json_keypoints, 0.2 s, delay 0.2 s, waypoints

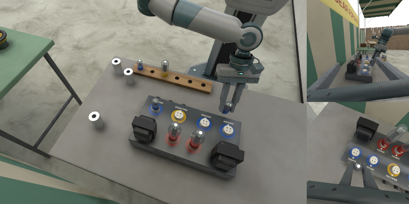R 637 54 129, 38 16 -91, 38 -93 0, 28. L 660 340 253, 32 -94 -7, -94 -33 11, 128. Base. Camera 1045 -39 701, -47 -25 -85, -44 90 -2
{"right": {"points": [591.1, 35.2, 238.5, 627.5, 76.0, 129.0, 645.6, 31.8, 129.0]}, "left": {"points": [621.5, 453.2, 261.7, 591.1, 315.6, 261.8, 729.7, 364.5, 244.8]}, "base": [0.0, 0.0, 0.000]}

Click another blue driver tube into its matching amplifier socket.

{"right": {"points": [637.6, 86.3, 250.1, 686.4, 101.3, 141.0, 688.4, 81.2, 141.1]}, "left": {"points": [621.4, 452.9, 261.9, 590.9, 315.3, 261.9, 729.6, 364.2, 245.1]}, "base": [-0.3, -0.4, 0.000]}
